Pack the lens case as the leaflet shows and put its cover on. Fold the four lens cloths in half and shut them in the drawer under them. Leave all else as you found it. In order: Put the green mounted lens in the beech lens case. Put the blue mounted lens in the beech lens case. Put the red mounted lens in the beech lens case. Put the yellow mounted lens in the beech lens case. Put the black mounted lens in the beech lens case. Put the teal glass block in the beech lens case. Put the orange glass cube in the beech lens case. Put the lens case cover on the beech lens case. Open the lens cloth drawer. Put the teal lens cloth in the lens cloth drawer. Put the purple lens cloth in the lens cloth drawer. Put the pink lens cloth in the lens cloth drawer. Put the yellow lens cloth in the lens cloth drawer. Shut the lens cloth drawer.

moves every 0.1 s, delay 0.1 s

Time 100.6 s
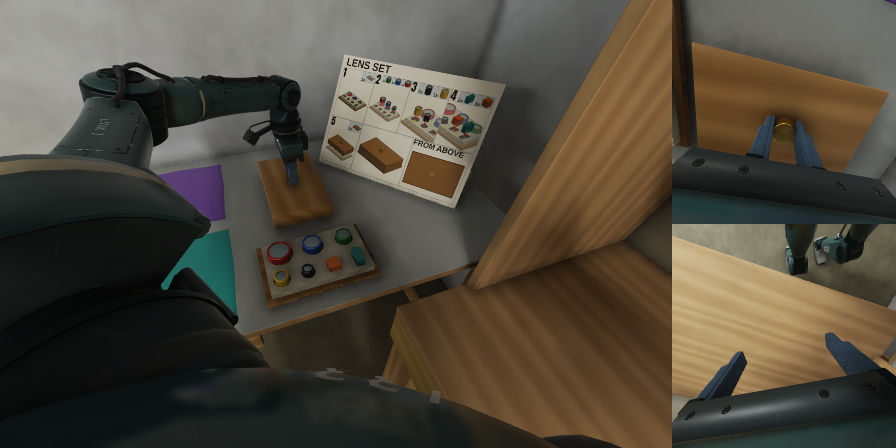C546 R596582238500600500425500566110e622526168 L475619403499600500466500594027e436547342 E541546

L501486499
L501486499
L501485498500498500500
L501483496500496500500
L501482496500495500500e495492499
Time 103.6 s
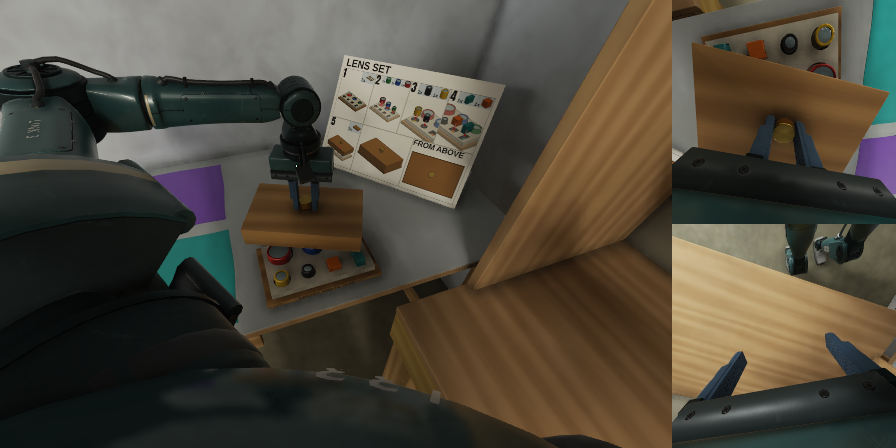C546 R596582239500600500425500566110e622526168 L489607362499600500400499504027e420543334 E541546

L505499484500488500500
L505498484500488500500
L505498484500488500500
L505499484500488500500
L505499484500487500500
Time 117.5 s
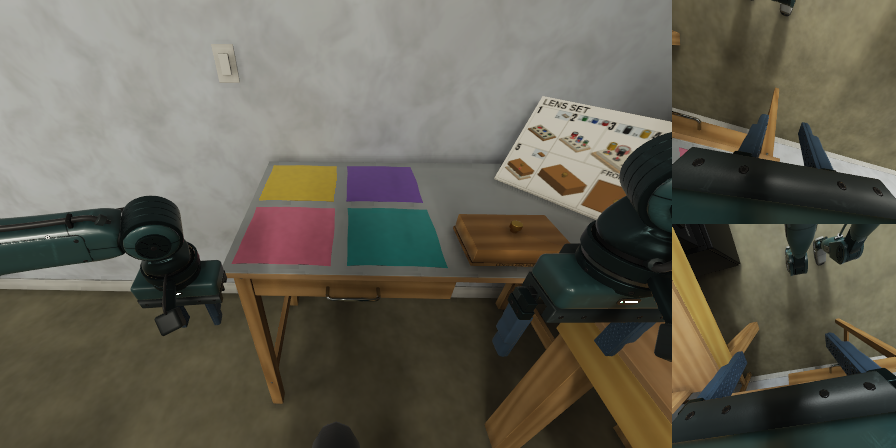C538 R566585296500600500400500500110e633529260 L448614324496599510400497491043e386546281 E500538

L519509506504516502500e512499514
L519509506504516502500e512500513
L520508506504516502497e513503513
L520508505504516502497
L519508506504515502500
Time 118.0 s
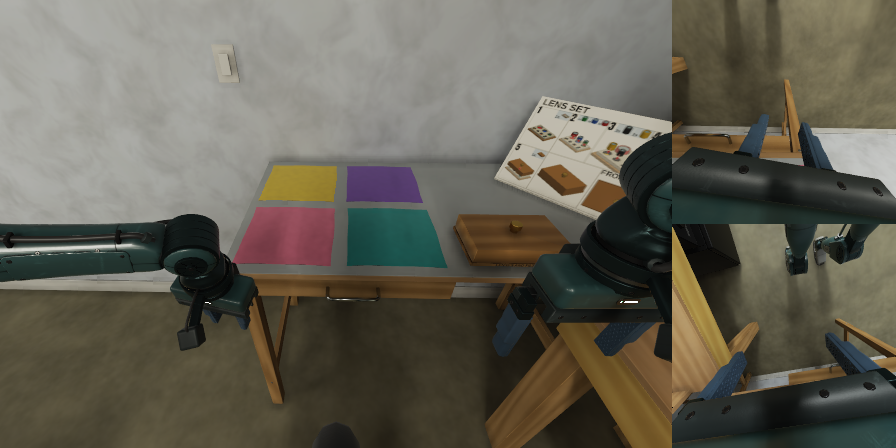C538 R566585296500600500400500500110e633529260 L459619327496598519403492522040e393547289 E500538

L519508506504515502500
L520509506504516502500
L520509506504516502500
L520509506505516502500
L520510510506515504500
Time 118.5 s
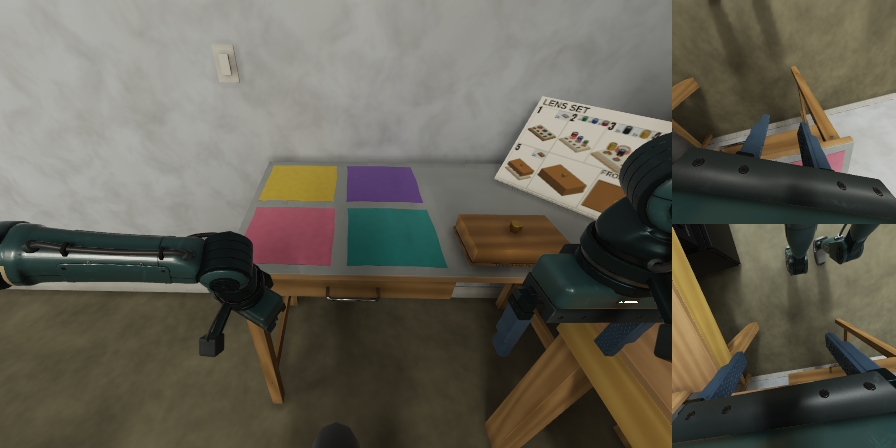C538 R566585296500600500400500500110e633529260 L470623331499596527414485549040e401550295 E500538

L521512514508513507500e526504516
L521513517509513509500e531504517
L521513517509513509500e530503515
L521513517508513508500
L522513517508513508497
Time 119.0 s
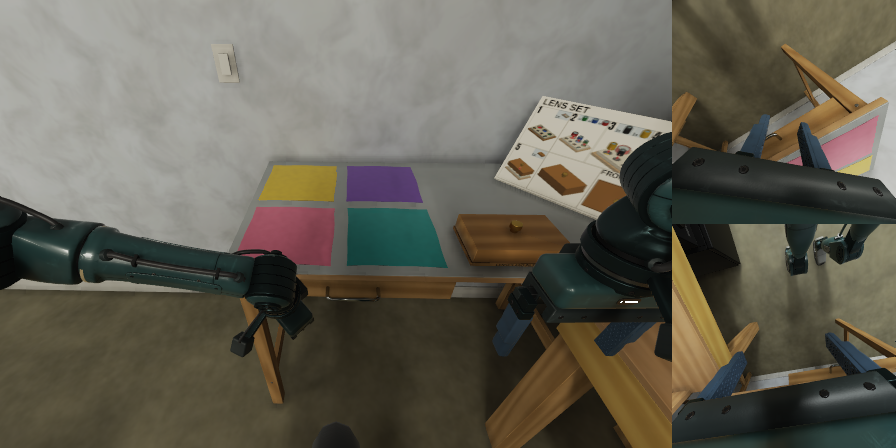C538 R566585296500600500400500500110e632529260 L481630338495591542433466566040e415552303 E500538

L522513516509513508497
L522513516509513508500
L522513516509513508500
L523513516509514508500
L522513516509514508500
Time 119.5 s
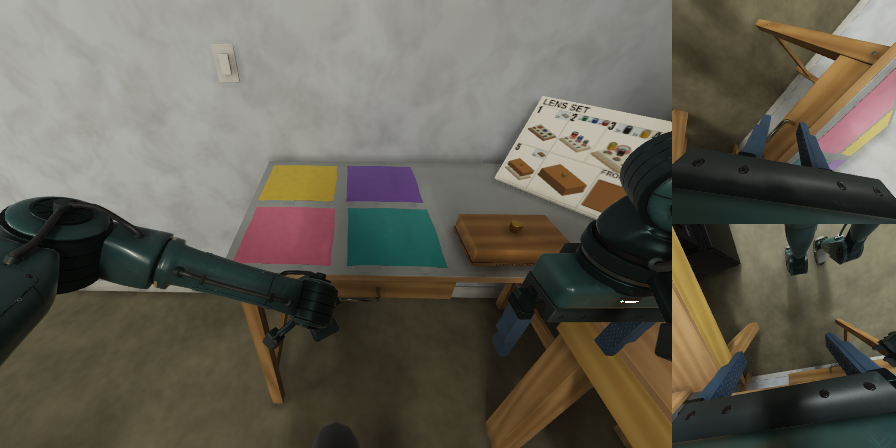C538 R566585296500600500400500500110e633529260 L494637348494582557458446573037e431557308 E500538

L522512516509513508500
L523512516508513508500e530506501
L523512516508513508500e528508499
L523512516509513508500e526514497
L521512514508512508500e518520494
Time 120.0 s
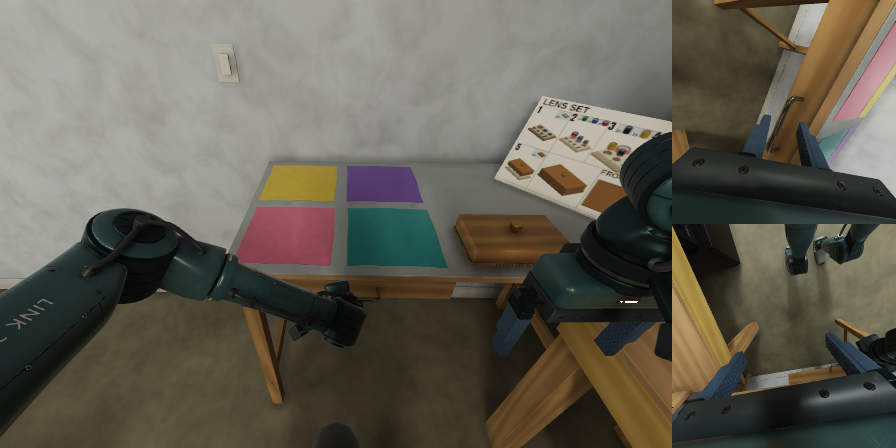C538 R566585296500600500400500500110e632529260 L506644357498570571487429570037e447562308 E500538

L513507509505508505500e508515495
L504502502
hold
hold
L500508507
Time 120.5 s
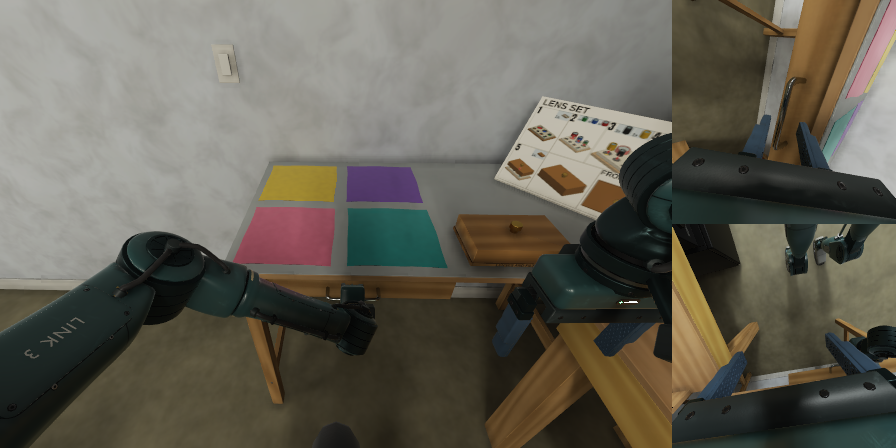C538 R566585296500600500400500500110e633529260 L512648361501565576502424564037e452568307 E500538

L500515514
L501514514
L501510511
L500509510
L500509510
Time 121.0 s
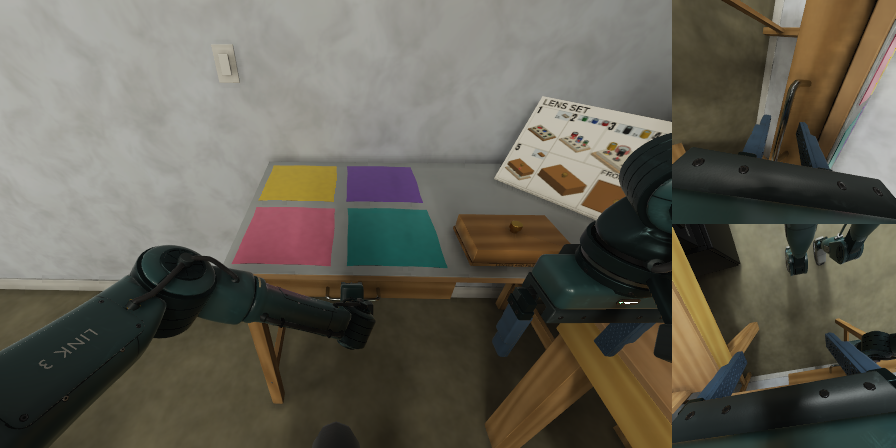C538 R566585296500600500400500500110e633529260 L512654367501565576501424565037e455572305 E500538

L501505506
hold
L500500500
hold
L499500500500500500463
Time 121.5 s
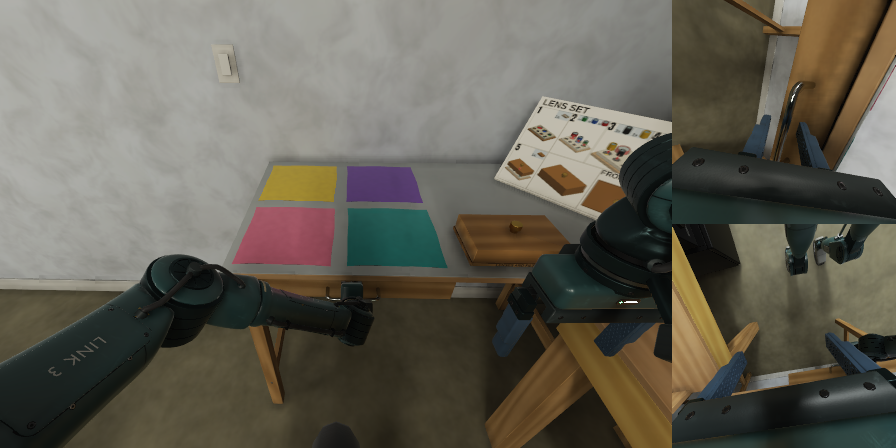C538 R566585296500600500400500500110e633529260 L512656369501565576501424565037e457575304 E500538

hold
hold
hold
hold
hold
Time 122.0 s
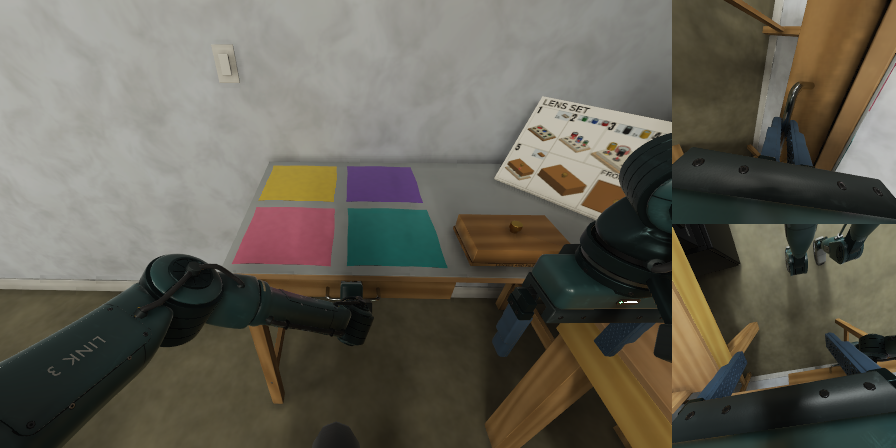C538 R566585296500600500400500500110e633529260 L512656369501565576501424565010e457574304 E500538

L500501500500500500500
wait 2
L500501496
L500501493
L500501490
L500501487
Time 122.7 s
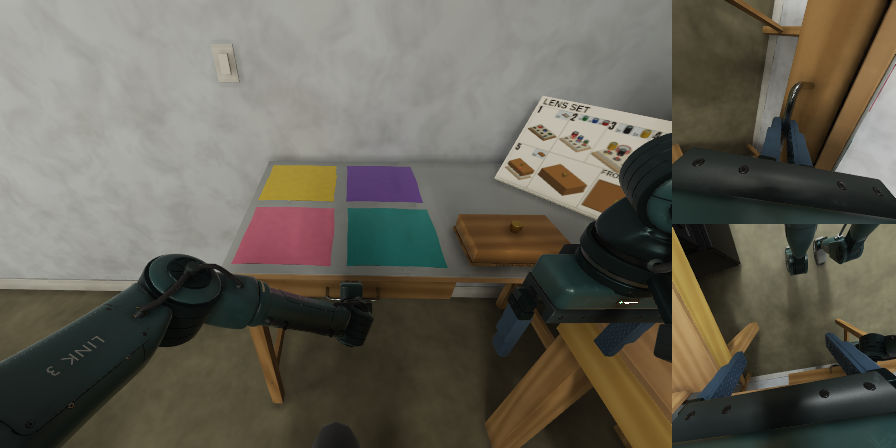C538 R566585296500600500400500500110e632529259 L512656369501564577501423564010e456574303 E500538

L500501485
L500501484
L500501480
L500501474
L500500472499500500500
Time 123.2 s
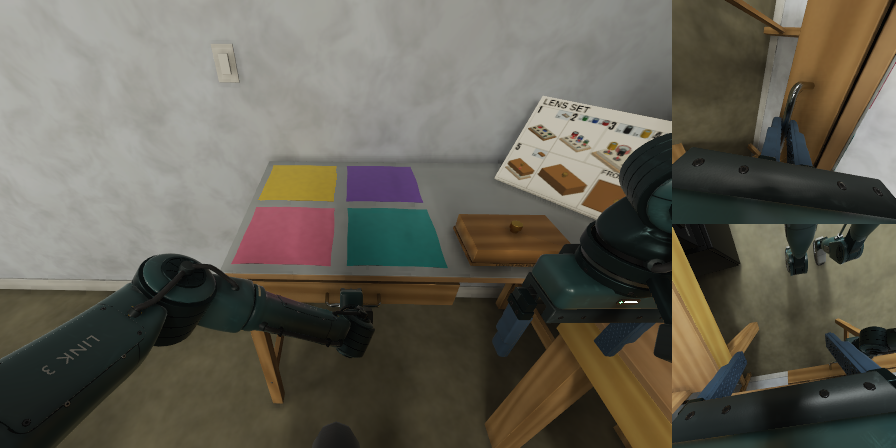C538 R566585296500600500400500500110e632529259 L512656363501564577501423564010e455574304 E500538

L500500471
L500500472
L500500472
L500500472
L500500471
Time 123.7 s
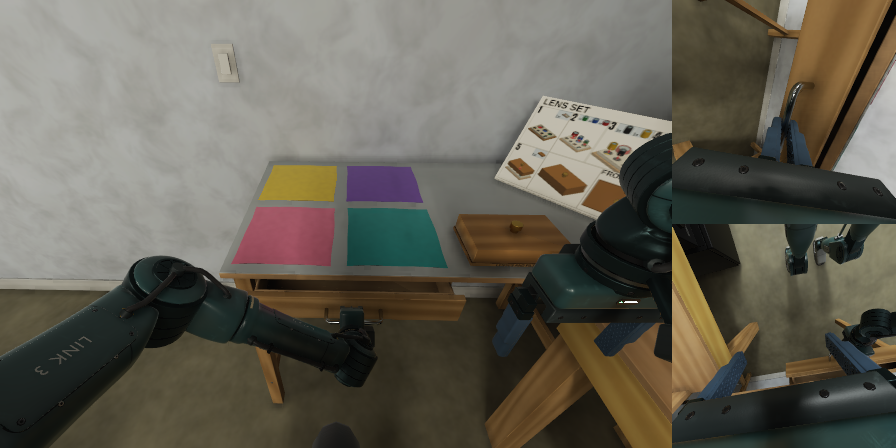C538 R566585296500600500400500500110e632529259 L512656351501564577500423564010e452575304 E500538

L500500471
L500500471
L500500471e500501500
L500500471e501501500
L500500471e501503499
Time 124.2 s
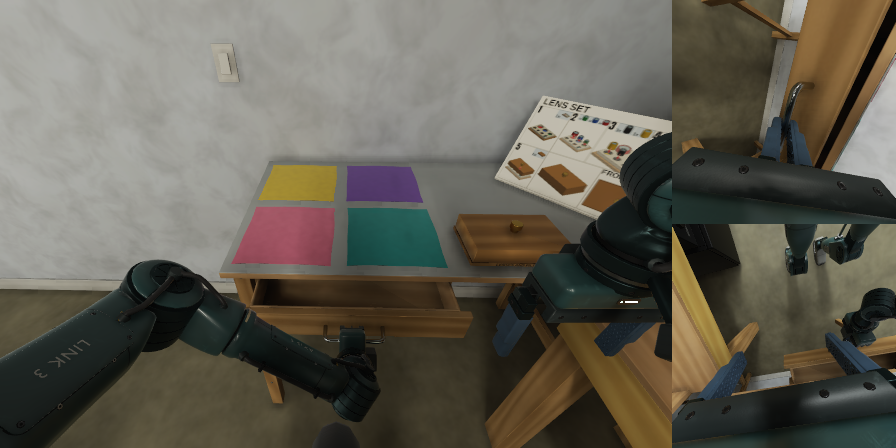C538 R566585296500600500400500500110e632529259 L512656340501564577500423564010e450576303 E500538

L500500470
L500500470
L500500472
L500500480
hold
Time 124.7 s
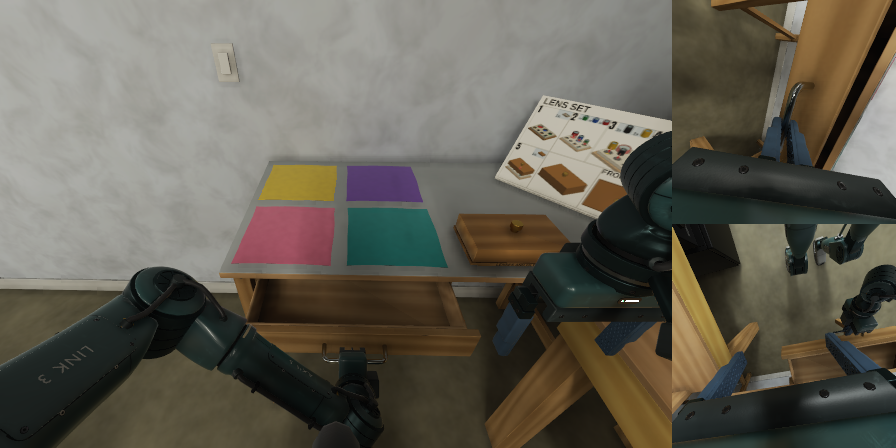C538 R566585296500600500400500500110e632529259 L511656329501564577500423564010e450579302 E500538

hold
L500500486
L500500481
L500500483
hold
